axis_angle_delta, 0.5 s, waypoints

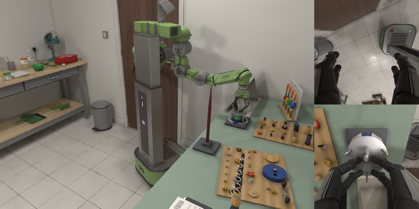R 264 -635 103, 0 0 -100, -43 90 0, 21, tips 18 -18 147, 18 18 146, -18 18 146, -18 -18 146. L 37 471 124, 0 0 -100, 0 -100 0, 126, tips 18 74 147, 18 -74 147, -18 -74 147, -18 74 147. Base. Camera -999 -1584 820, 47 78 -41, 85 -53 -3

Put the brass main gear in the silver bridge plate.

right position: 0.0 0.0 3.6; rotation: 0.03 0.14 -0.99 0.5; gripper: 2.4; thumb: 0.0 -0.3 -0.1; index: 0.0 0.3 0.0; middle: 0.0 0.3 0.0; ring: 0.0 -0.3 0.0
left position: 0.0 0.0 0.0; rotation: -0.61 -0.79 0.00 0.1
